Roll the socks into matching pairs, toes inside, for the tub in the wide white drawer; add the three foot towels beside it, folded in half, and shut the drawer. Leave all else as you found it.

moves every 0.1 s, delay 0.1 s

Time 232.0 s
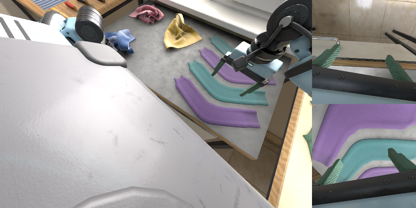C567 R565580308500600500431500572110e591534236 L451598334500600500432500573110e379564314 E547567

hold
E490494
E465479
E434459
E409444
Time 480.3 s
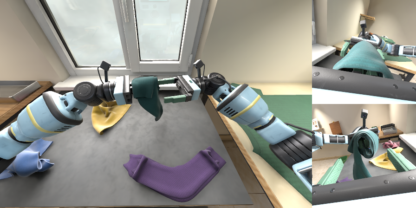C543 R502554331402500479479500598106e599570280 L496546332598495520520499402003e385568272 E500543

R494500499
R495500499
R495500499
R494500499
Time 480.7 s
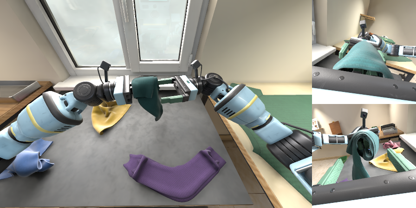C543 R499554330402500479479500598106e598570281 L496546332598495520520499402003e385568272 E500543

R494500499
R495499499
R495499499
R494500499
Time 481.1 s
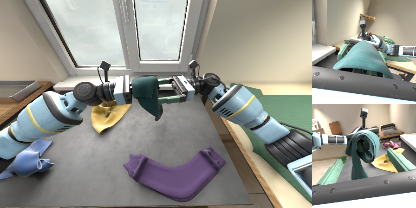C543 R497554330402500479479500598106e597571281 L496546332598495520520499402003e385568272 E500543

R494500499
R495500499
R495500499
R494500498
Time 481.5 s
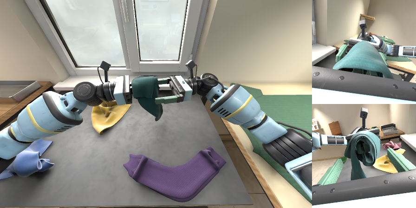C543 R494554330402500480480500598106e595571282 L496546332598495520520499402003e385568272 E500543

R494500498
R495500499
R495500499
R495500499
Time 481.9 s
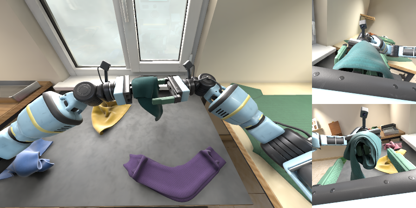C543 R492554329402500479479500598106e594571282 L496546332598495520520499402003e385568272 E500543

R494500499
R494500498e499497502
R495500498
R496500499
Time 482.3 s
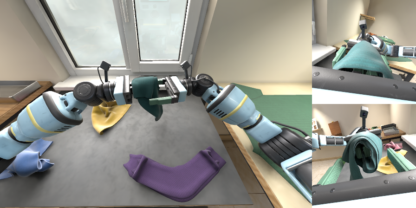C543 R489554328402500479479500598106e593571283 L496546332598495520520499402003e385568272 E500543

hold
hold
hold
R500500500500500500493
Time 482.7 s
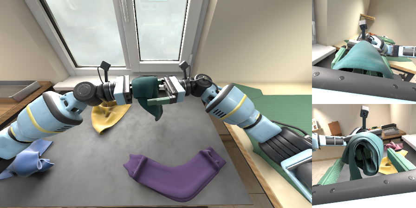C543 R488554328402500479479500598106e593570283 L496546332598495520520499402003e385568272 E500543

R500500501
hold
hold
R500500500500500500488
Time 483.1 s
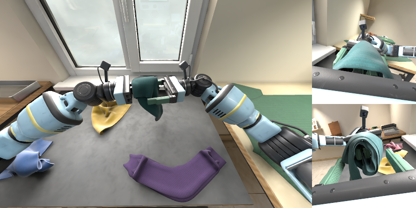C543 R488554328402500479479500598099e593570283 L496546332598495520520499402003e385568272 E500543

hold
R500500501500500500490
R500500501500500500490
R499500501500500500490
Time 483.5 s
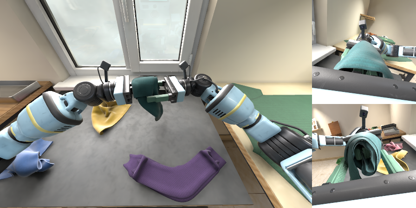C543 R488554328402500479479500598077e593570283 L496546332598495520520499402003e385568272 E500543

R499500501500500500490
R499500501500500499490
R500500501500500499490
R500500501500500500490
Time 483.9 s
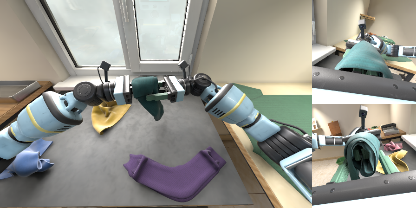C543 R488554329402500479479500598057e592570284 L496546332598495520520499402003e385568272 E500543

R500500502500500500490
R500500501500500500490
R500500501500500500490
R500500501500500500490 L500500499
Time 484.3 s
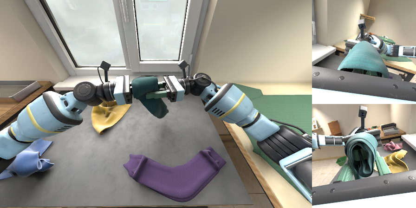C543 R488554329402500479479500598040e592570284 L496546332598495520520499402003e385568272 E500543

R500499500500500500490
R500498500500501500490
R500497500500500501490
R500498499500500501490
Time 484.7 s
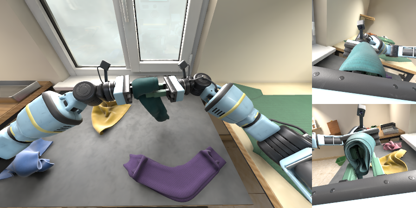C543 R488554330402501480480500598024e592570284 L496546331598495520520499402003e385568272 E500543

R499498499
hold
hold
R500497498500499501490
